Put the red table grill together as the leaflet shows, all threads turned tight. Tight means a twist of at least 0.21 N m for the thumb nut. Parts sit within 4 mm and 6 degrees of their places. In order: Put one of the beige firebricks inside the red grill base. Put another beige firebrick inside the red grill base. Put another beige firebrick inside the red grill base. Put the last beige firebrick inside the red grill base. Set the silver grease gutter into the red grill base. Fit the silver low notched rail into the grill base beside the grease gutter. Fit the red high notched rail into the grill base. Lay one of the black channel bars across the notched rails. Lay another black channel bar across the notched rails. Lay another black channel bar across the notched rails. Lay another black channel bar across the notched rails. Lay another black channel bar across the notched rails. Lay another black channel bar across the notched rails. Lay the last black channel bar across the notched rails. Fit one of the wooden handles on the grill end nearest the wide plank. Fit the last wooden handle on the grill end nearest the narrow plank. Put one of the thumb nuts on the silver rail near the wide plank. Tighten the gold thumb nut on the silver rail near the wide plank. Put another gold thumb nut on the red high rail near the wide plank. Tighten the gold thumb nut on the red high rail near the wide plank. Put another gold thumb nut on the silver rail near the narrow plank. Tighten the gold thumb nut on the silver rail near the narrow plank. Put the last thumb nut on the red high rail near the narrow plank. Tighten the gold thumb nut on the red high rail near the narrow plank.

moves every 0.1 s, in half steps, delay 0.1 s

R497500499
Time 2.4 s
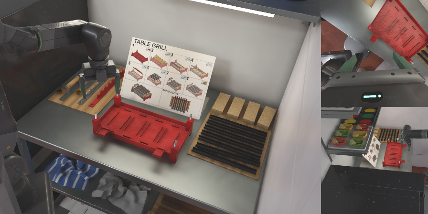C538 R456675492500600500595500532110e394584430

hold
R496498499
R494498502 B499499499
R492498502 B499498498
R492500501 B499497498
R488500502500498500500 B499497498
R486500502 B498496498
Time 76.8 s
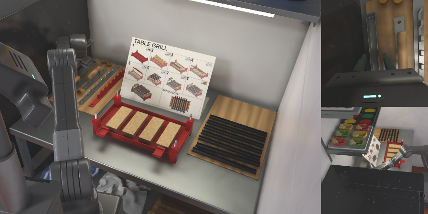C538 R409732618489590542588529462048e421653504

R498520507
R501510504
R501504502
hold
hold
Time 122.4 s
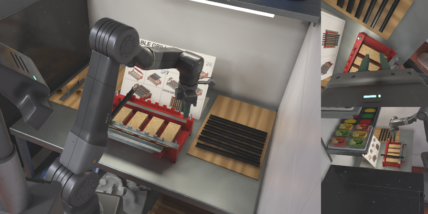C538 R541700497500600502511502401030e478596445

R593506463498536501500
R591508464497536499500
R589512464499536498500
R587516465500536500500
R580524467500534500500
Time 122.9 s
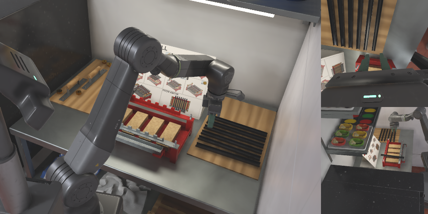C538 R566704487500600501477501403030e494604447

R567532474499530498500
R539532483499522498500
R515526493500512500500
R501516497
R497510499
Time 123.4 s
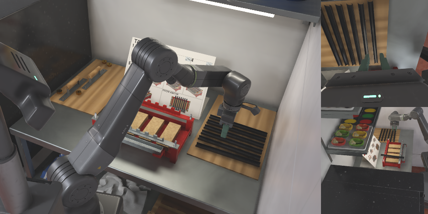C538 R576711484500600501461500408030e502610448

R497504499
R497502499
hold
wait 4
R496496499
hold
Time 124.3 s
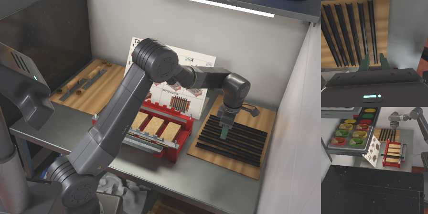C538 R576712484500600501461500408030e502610449

hold
hold
R497524499
R499552498499500498500
R499576498
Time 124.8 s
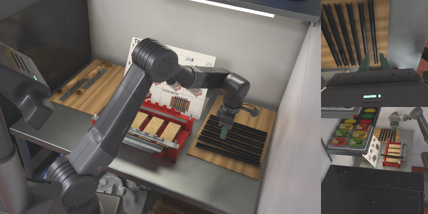C538 R576716484500600500461500408030e504612450

R499586496
R499578496
R497562497
R497540499
R497522499
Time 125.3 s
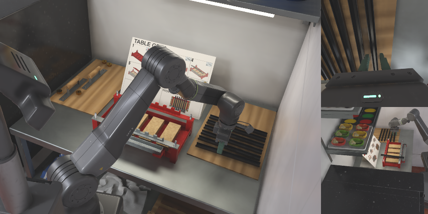C538 R576736483500600500461500408030e510620454

R497512499
R497506499
hold
hold
R499498498500500500470
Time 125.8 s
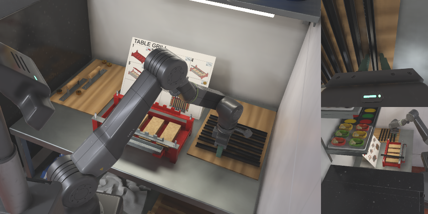C538 R576738484500600500461500408030e510620455

hold
R497500499
hold
hold
hold
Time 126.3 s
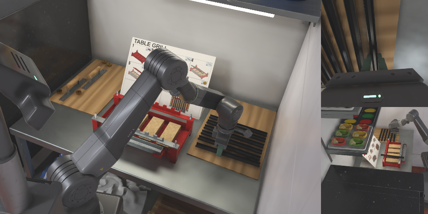C538 R576739484500600500461500408019e510621455

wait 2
R497468499500498500500
R496438499500494500500
R484416503500482500500
R466414507500470500500
R446422514501464497500
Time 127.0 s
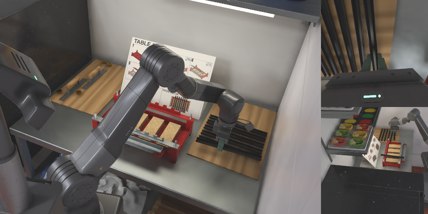C538 R574726484500600500470500405019e503612451

R428436519502462499500
R417450523500464500500
R411460525500464500500
R409468526502464499500
R407474524502464499500
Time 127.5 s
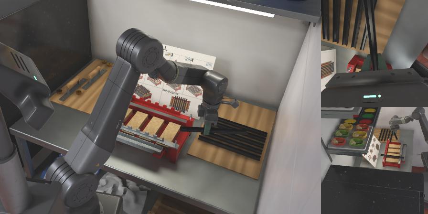C538 R554711490501600501504501400019e486600448

R405480525500462500500
R406484527500462500500
R406486527502464499500
R405484525501464497500
R403484526501464497500
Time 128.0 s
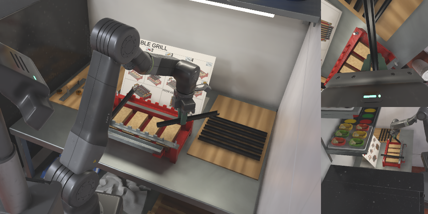C538 R529707497501600502538502408019e471594445

R403486526502464499500
R405486525502464499500
R405486525502464499500
R406488527500464500500
R406490527499462498500
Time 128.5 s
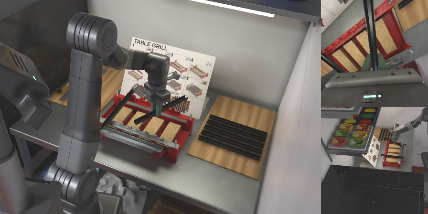C538 R503704505502600504567501426019e458590441

R406494527501462497500
R407498524502464499500
R415508522502466499500
R427518520500470500500
R456524512500480500500
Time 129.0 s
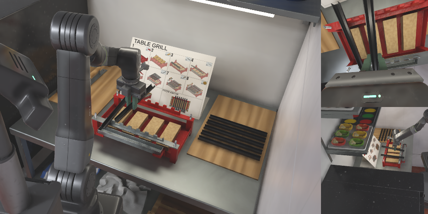C538 R479704511503600505588500452019e450589441

R482524504500490500500
R497518499
R499510498
R499504498502500499500
R499502498
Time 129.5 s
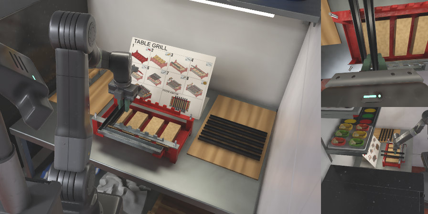C538 R475709513502600505591500459019e449590444

hold
hold
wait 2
R502498499
hold
R501500497
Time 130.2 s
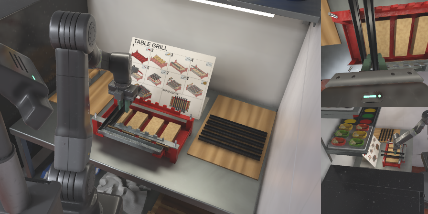C538 R475710513502600505591500459019e449590445

hold
hold
hold
R499512498
R499526498
R501528497
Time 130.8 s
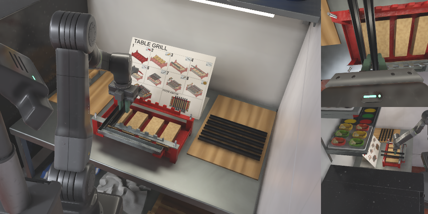C538 R475713513502600505591500459019e450591447

R501522497
R499512498
hold
hold
R499500498500500500510
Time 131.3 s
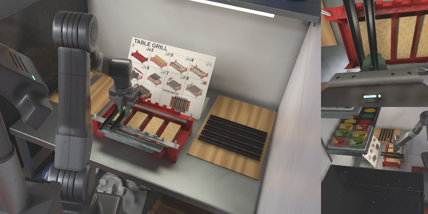C538 R475716513502600505591500459019e450592449

R499500498500500500508
hold
hold
hold
hold
hold
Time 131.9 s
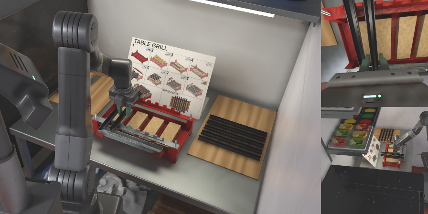C538 R475716513502600505591500459027e450592449

hold
R499470498500502500500
R504440494500506500500
R527428487500518500500
R555436482501532502500
R578454481501538502500
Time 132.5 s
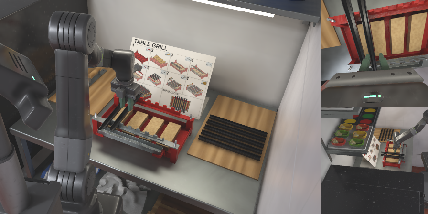C538 R481703511502600505585501447027e451589440

R591472481499538503503
R596486479499536503500
R599492480501538502500
R596496479500538500500
R596500479498538501500
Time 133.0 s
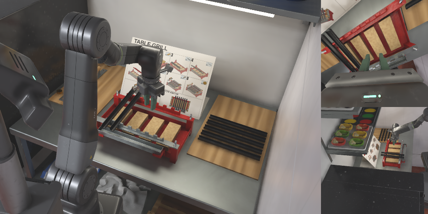C538 R507699506502600504561502421030e460590440

R596504479498538501500
R597504481498538501500
R597502481500536500500
R596504479500536500500
R596504479500538500500
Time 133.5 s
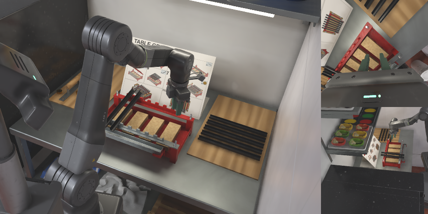C538 R533700501501600503530502405030e473595445

R594504480500538500500
R594502480498538501500
R594504480498538501500
R596506479500538500500
R594508480500536500500
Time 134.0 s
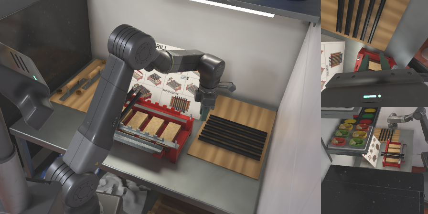C538 R560701495500600501494501400030e489603449

R594510480500536500500
R592514480497538499500
R584522481497536499500
R571530485500532500500
R545532489500522500500
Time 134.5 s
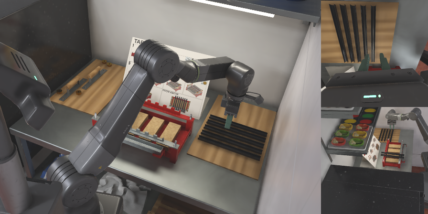C538 R585708491499600500460500408030e506615452

R517528494499512498500
R501518497
R497510499
hold
R497500499
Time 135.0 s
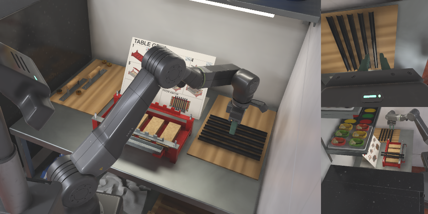C538 R587712490500600500457500410030e509618453

hold
R497500499
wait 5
R497496499
hold
hold
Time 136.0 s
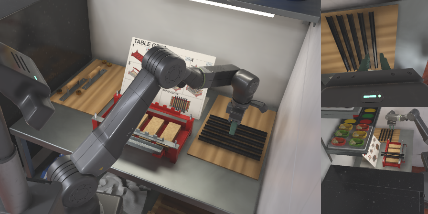C538 R587712490500600500457500410030e509618453

R497498497
hold
R497502499
R497522499
R497548497
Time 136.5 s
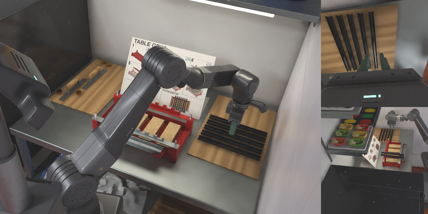C538 R586714490500600500457500410030e509619454

R499574496
R499586498
R497578499
R497560499
R497540499
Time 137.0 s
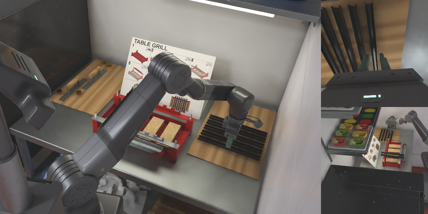C538 R586734490500600500457500410030e514626457

R497524499
R497512499
R497504499
hold
R497498499503500501470
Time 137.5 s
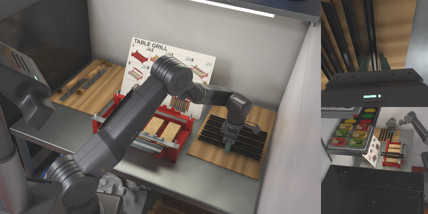C538 R586738490500600500457500410030e515628458

hold
R499500498500500500500
hold
hold
hold
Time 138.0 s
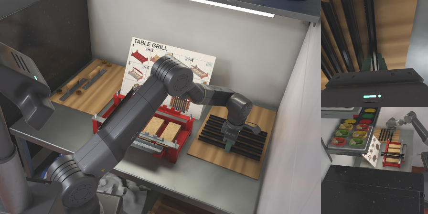C538 R586738490500600500457500410019e516629458

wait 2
R497468499500498500500
R496438499500494500500
R482416502501480497500
R466414505502468499500
R447422511502464499500
